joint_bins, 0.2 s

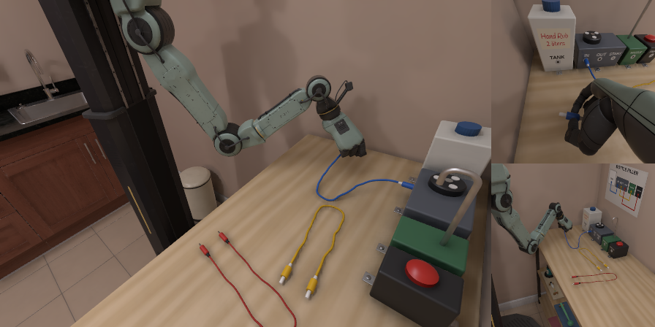R joints -12 21 104 -10 -97 72, 679 132 60, 17 48 -86, 59 -75 -31, 1, tips 21 42 128, 26 69 130, 8 54 76, -14 51 68. Torso joints 630. Base. Camera 580 -653 520, -30 77 -56, 95 30 -9

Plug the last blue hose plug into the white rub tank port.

127 138 112 120 124 156 0 128 128 128 128 128 128 128 128 128 128 128 128 128 128 128 128
